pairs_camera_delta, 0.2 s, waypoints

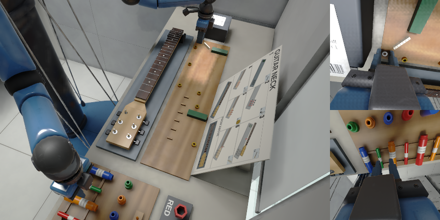R -229 217 643, -3 57 82, -35 76 -55, 23. L 174 -348 1133, -3 57 82, -35 76 -55, 23. Base. Camera 742, 3 -57 -82

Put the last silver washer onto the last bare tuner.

R: position x=+0 y=+0 z=+0 rotation rx=+0.0 ry=+0.0 rz=-0.1 | L: position x=+0 y=+0 z=+1 rotation rx=-0.1 ry=+0.1 rz=+0.1 grip=-2 | base forward=+0 left=+1 turn_left=+0.0
